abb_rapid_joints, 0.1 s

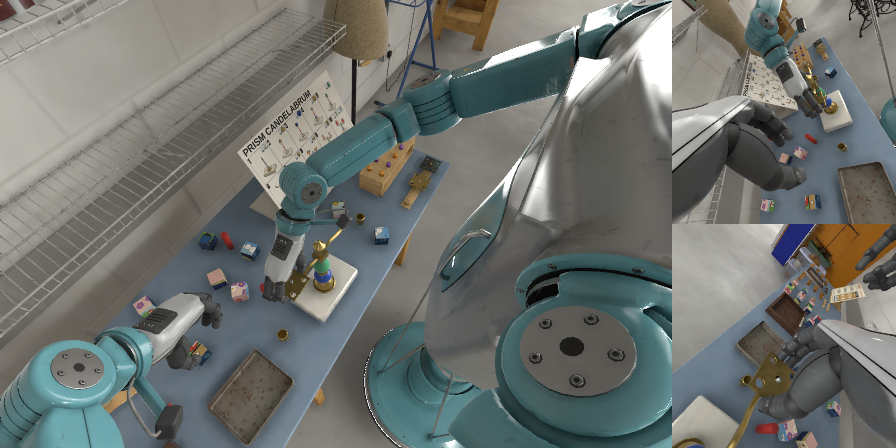R joints 58 -4 -85 62 75 -48 -31, 392 157 228, 0 0 -100, 0 100 0, 52, tips 15 11 124, 24 79 125, 6 79 125. L joints 48 75 -54 101 108 -62 -56, 401 339 362, 0 0 -100, -34 94 0, 41, tips 15 -19 124, 24 -74 125, 7 -75 125. Torso joints 500. Base. Camera 145 347 875, 31 -46 -83, -85 -52 -3
T_ROB_R: MoveAbsJ [58.4,-4.3,-84.8,62.1,75.3,-48.0,-30.8], vmax, fine, tool0;
T_ROB_R: g_MoveTo 52.3;
T_ROB_R: Set_thumb [15.3,11.3,124.2];
T_ROB_R: Set_index [23.7,78.6,125.1];
T_ROB_R: Set_middle [5.7,78.6,125.1];
T_ROB_L: MoveAbsJ [47.9,74.8,-53.9,101.0,108.4,-62.2,-55.9], vmax, fine, tool0;
T_ROB_L: g_MoveTo 40.6;
T_ROB_L: Set_thumb [15.0,-18.7,124.3];
T_ROB_L: Set_index [23.7,-74.1,125.1];
T_ROB_L: Set_middle [6.5,-74.6,125.1];
Set_torso [499.9];
Set_base [0.0,0.0,0.0];

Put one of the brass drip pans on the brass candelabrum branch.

T_ROB_R: MoveAbsJ [58.2,-4.0,-84.9,62.4,75.3,-47.9,-30.8], vmax, fine, tool0;
T_ROB_R: g_MoveTo 37.8;
T_ROB_R: Set_thumb [16.5,36.7,120.2];
T_ROB_R: Set_index [22.5,65.2,123.3];
T_ROB_R: Set_middle [6.2,67.3,122.1];
T_ROB_L: g_MoveTo 40.8;
T_ROB_L: Set_thumb [15.1,-18.3,124.3];
T_ROB_L: Set_index [23.6,-73.9,125.1];
T_ROB_L: Set_middle [6.6,-75.2,125.3];
